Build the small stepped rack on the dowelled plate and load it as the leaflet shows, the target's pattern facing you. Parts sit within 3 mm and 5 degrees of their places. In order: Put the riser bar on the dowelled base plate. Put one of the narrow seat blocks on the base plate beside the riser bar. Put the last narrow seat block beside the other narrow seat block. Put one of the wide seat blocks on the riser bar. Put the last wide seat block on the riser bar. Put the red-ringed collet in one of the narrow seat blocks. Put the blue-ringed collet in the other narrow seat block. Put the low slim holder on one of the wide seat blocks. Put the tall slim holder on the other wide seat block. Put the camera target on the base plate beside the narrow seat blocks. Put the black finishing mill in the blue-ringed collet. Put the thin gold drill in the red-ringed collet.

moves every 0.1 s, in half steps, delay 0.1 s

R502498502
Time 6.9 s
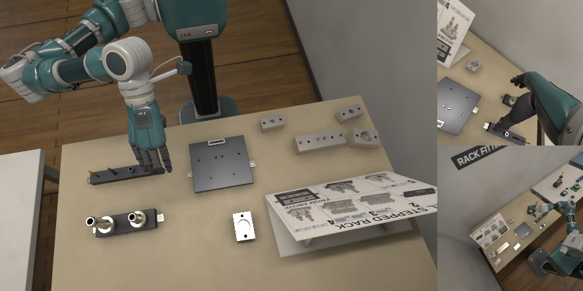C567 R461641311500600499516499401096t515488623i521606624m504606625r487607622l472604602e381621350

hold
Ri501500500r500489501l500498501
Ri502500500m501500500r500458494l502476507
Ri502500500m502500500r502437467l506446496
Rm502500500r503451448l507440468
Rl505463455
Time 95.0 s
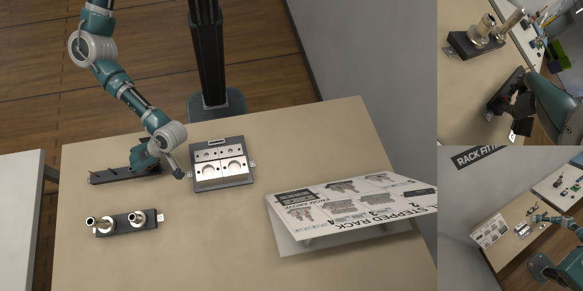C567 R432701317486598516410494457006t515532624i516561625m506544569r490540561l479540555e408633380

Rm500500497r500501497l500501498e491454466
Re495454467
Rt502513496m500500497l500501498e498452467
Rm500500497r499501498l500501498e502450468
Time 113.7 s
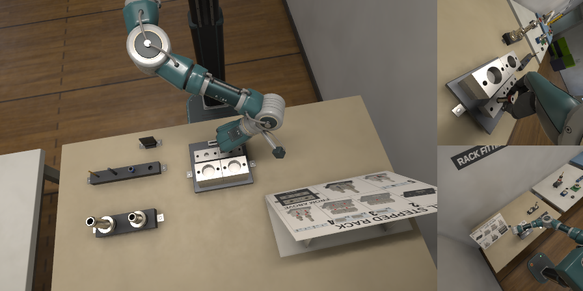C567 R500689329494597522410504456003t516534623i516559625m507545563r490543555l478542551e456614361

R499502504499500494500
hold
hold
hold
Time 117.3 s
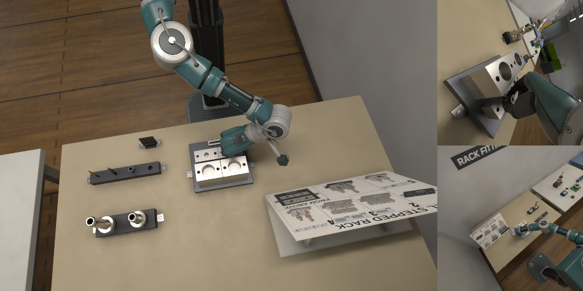C567 R501695329481594527410494456004t516533624i516559625m507545563r490543555l478542551e467617366

Rt500498500i500502500
Rt500498500i500502500
Rt500494500i500506500m500500502r500499501l500499501
Rt499492500i499509500m500499505r500499502
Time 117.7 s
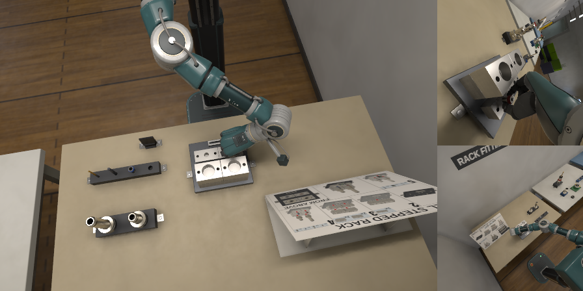C567 R501695329481594527410494456008t516531624i516562625m507545563r490543556l478542551e467617366

Rt499491500i499507500m500499504r500498506l501498505
Rt499495501m500499507r500499504l501499504
Rt500499501i500500501m500500506r500497504
Rt500502500m500500502r500499505l501499503
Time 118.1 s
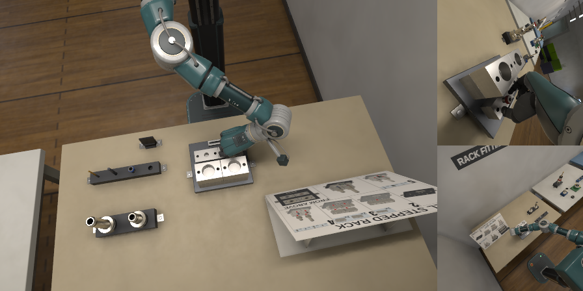C567 R501695329481594527410494456020t515522624i515570625m507543570r490541561l479540555e467617366

Rt500502500i500499500m500500502
Rm500500502r500501503l500499502
Rl500500502
hold
hold
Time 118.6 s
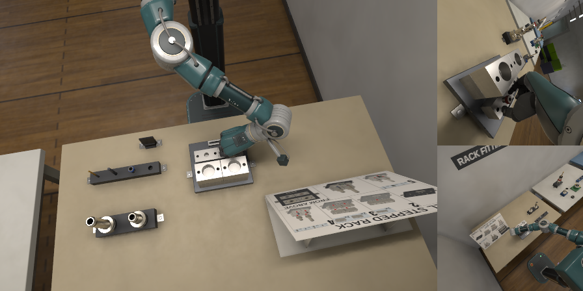C567 R501695329481594527410494456018t515524624i515570625m507543574r490540566l479539559e467617366

R500474502t501495500i500504500
R495450503
R471446506t500496500
R438460510e420476469
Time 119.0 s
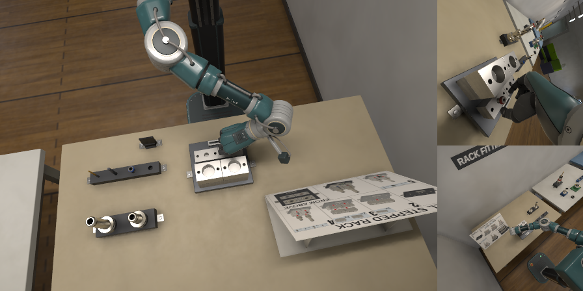C567 R500689329481594527410494456024t515520624i515573625m507543574r490540566l479539559e465615364

R406474507498502500500i500501500e398460464
R388484507496502497500e387454468
R380494503496502497500e386454478
R379496499496500497500e393456487
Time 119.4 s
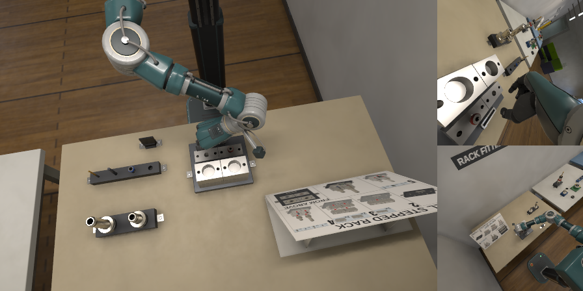C567 R481684330482595525410494457025t515519624i515574625m507543574r490540566l479539559e445609358

R382498492496500499500e399464498
R385500488496502499500e402474508
R385502482496502497500e407478515
R384504478496500497500
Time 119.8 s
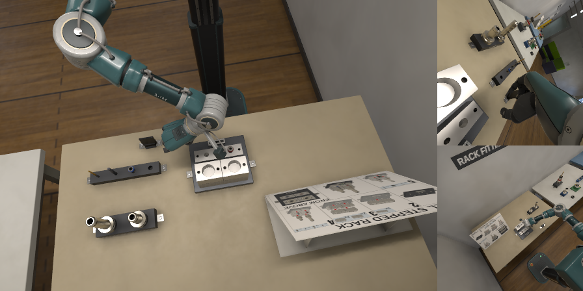C567 R457684328484596522410495457025t515519624i515574625m507543574r490540566l479539559e423601357

R385506474496500497500
R387510470494500499500
R392512465494500499500
R396516461494500499500
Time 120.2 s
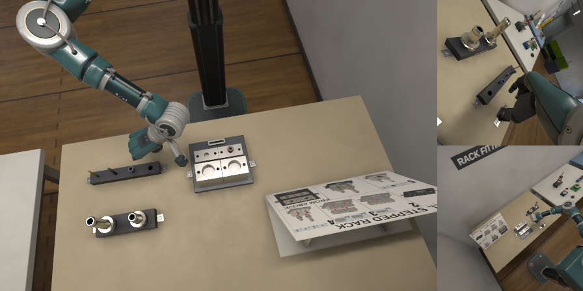C567 R434686322486597519410495458025t515519624i515574625m507543574r490540566l479539559e406598362

R414522464
R439526471
R470522486498500500500
R490514497
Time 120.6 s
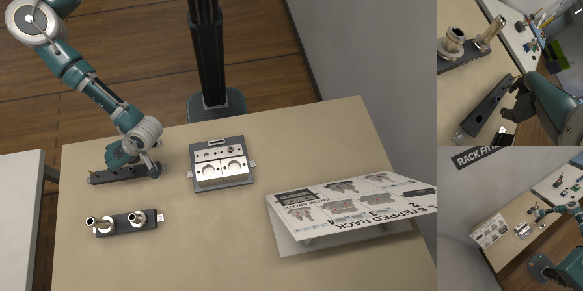C567 R418691315486597518409495458025t515519624i515574625m507543574r490540566l479539559e398599366

R502506502
hold
hold
hold
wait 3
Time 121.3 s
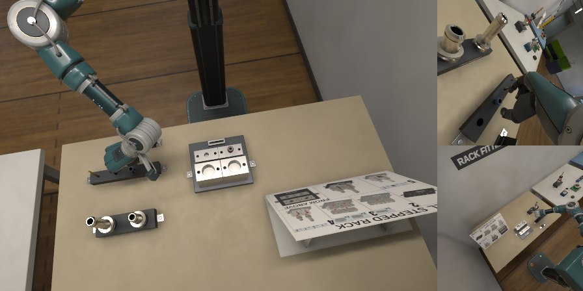C567 R417692314486598517409495458025t515519624i515574625m507543574r490540566l479539559e398600366

R502506502t500506500i500495500
R502516502
R502530502t500505500
R502536502t500504500i500495500
R502534502t500504500
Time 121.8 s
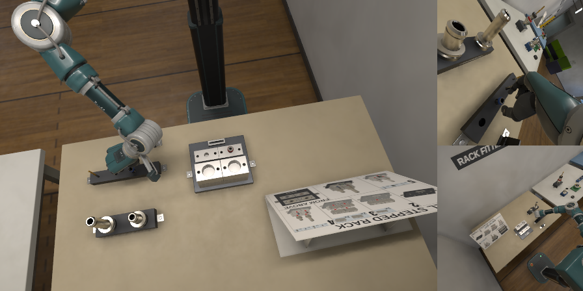C567 R417696314486598517409495458017t515524624i515570625m507543574r490540566l479539559e400602366

R503524505t500504500i500495500
R501510504t500505500i500495500
Rt500504500i500495500
Rt499504500i500495500
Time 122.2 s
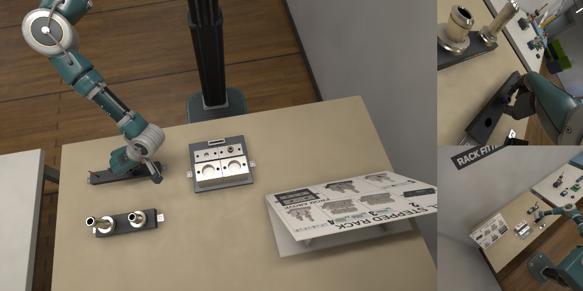C567 R417701314486598517409495458010t515529625i515564625m507543574r490540566l479539559e402605366

R502500502t500501500i500498500
Rt500506498i501494498m500500499r500500499l500500499
Rt501512496i502489496m500500497r500500497l500500498
R502498502t501515495i502486495l501500497
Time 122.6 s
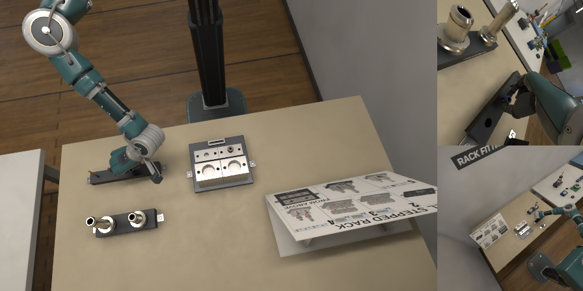C567 R417701314486598517409495458007t515531625i515562626m507543574r490540566l479539559e402605366

Rm500500497r500500497
Rm500500497r500500497l501501497
Rt502514496m500500497
Rm500500497r500500497l500500498
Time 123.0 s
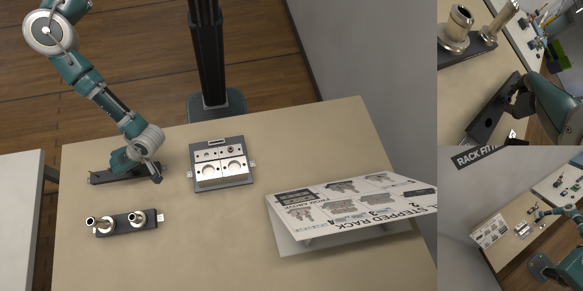C567 R417701314486598517409495458005t515532624i515561625m507544570r490540562l479539556e402605366

Rm500500497l500500498
R502496502m500500497r500501497l500500498
hold
Rm500500497l500501499
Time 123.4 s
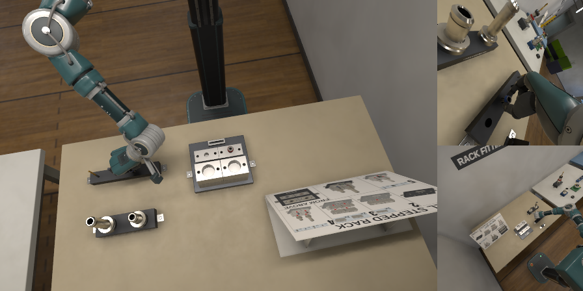C567 R417701314486598517409495458006t515532624i515561625m507544566r491540559l479540553e402605366

Rm500501498r499501498l500501499
hold
R502494502
R502484502m500500499r500501499l500501499e499486496
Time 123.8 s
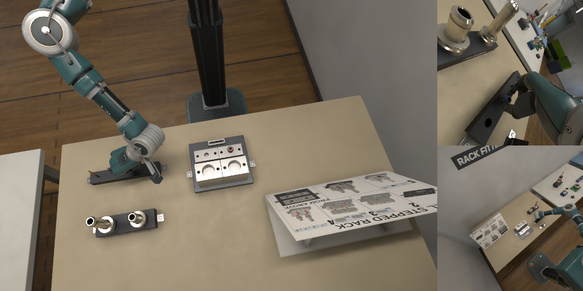C567 R417701314486598517409495458006t515532624i515561625m507545563r490542556l479541552e402605366

R502470502
R502458500
R514452504
R537450507
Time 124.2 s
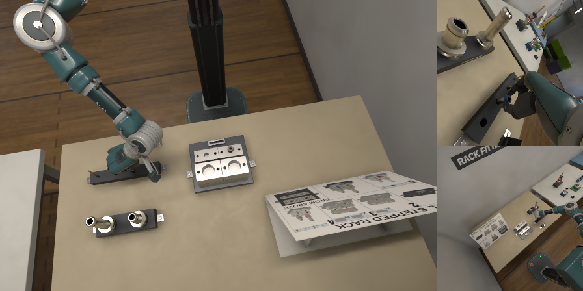C567 R417695314486598517409495458006t515532624i515561625m507545563r490543556l478542551e400602366

R567456513
R589462516
R602468518e550498475
R604474519e558496472
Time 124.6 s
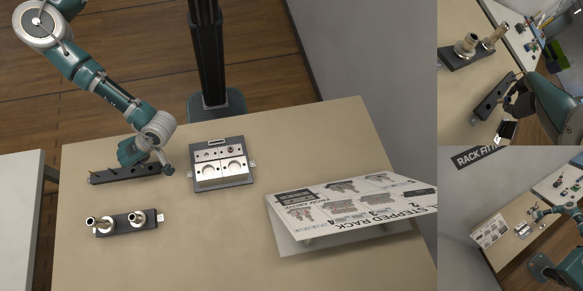C567 R431686316486598517409495458006t515532624i515561625m507545562r490543556l478542551e403599364

R604478521
R604480521
R606482519
R606486519
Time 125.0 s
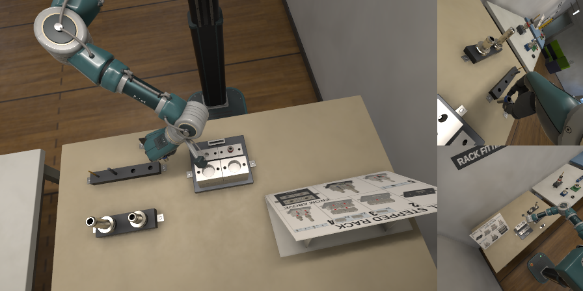C567 R452682320486598517409495458006t515532624i515561625m507545562r490543556l478542551e415600358

R606488521e583512485
R604492521e584508490
R594500519e579512495
R573514514e566518501
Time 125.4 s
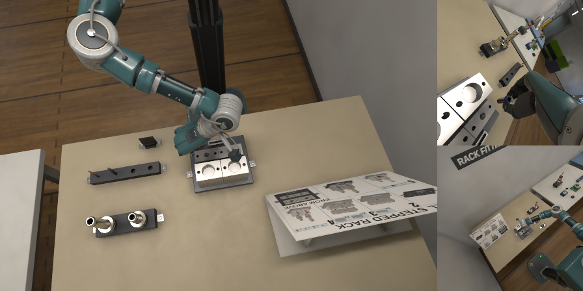C567 R473680323486598517409495458006t515532624i515561625m507545562r490543556l478542551e431602356

R545520510
R520516505
R506510503
hold
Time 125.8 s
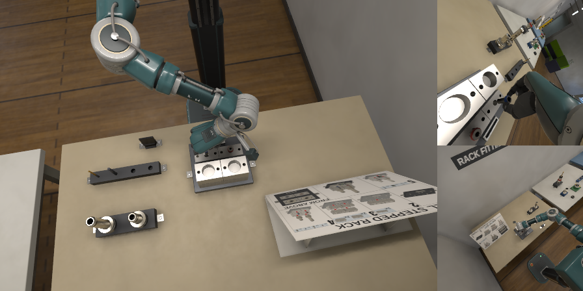C567 R481684325486598517409495458006t515532624i515561625m507545562r490543556l478542551e441605356

hold
hold
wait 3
R499500504499500496500
R497502506493500491500
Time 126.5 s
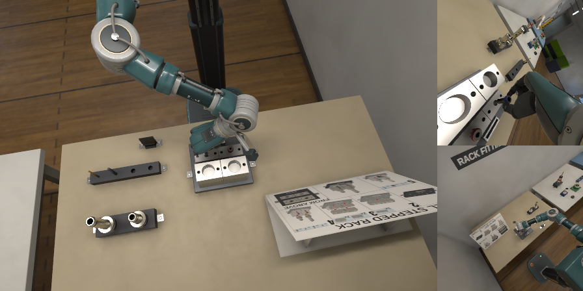C567 R481684325487598517409495458006t515532624i515561625m507545562r490543556l478542551e441605356

R497506508492500487500
R497506510490500484500
R497506508490500484500
R497506508490500484500
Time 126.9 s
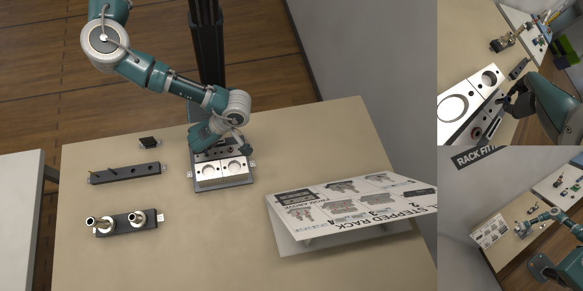C567 R480685326496599511409501458006t515532624i515561625m507545562r490543556l478542551e435606357

R499508508494500487500
R499508506
R499508506
R497508504
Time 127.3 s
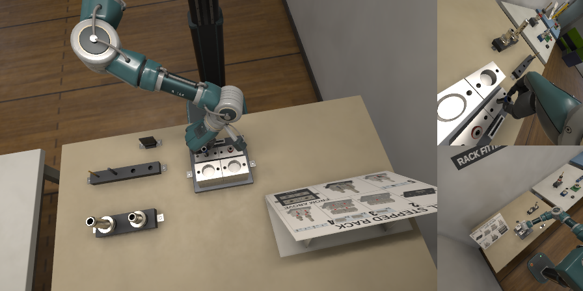C567 R480687326503600507410506458006t515532624i515561625m507545562r490543556l478542551e430606357

R497506504
R500506502501500504500
R504504503503500506500
R508504501505500511500
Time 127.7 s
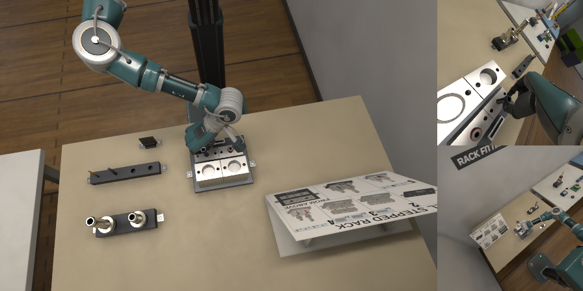C567 R479689326501600508409505458006t515532624i515561625m507545562r490543556l478542551e430607358

R508502499506500513500
R508502499506500513500
R506502499507500511500
R506504501505500511500
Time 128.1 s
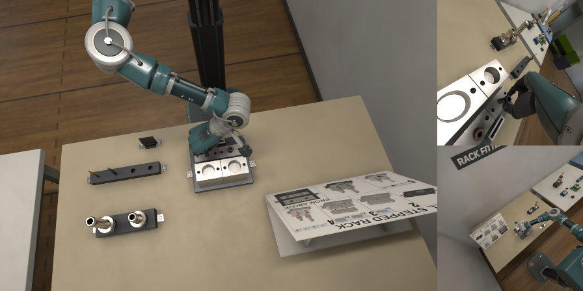C567 R480690326493599513409499458006t515532624i515561625m507545562r490543556l478542551e436608357

R506506501505500511500
R506508501505500511500
R506510501505500509500
R506510501
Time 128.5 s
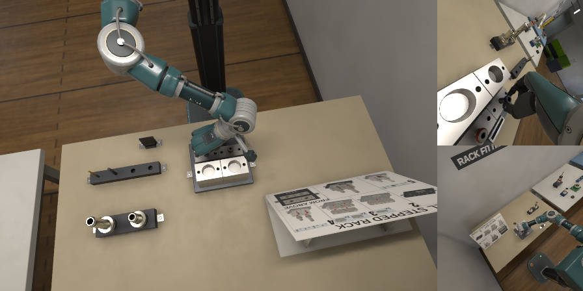C567 R481691326486598516409494458006t515532624i515561625m507545562r490543556l478542551e442610358

R502510502
R502510502
R502510502
R502508502e512500498
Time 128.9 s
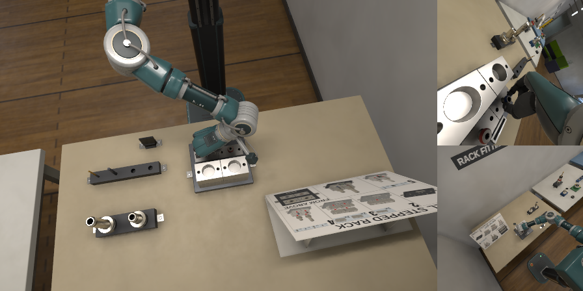C567 R481693326485597517410494458006t515532624i515561625m507545562r490543556l478542551e444611358

R502506502
R502498502
hold
hold
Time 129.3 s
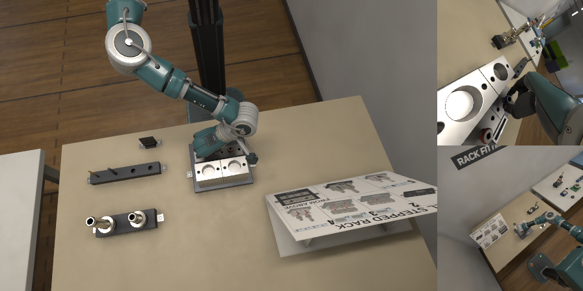C567 R481694326485597517410494458006t515532624i515562625m507545562r490543556l478542551e445611358

hold
hold
hold
Rt502512497i502488497
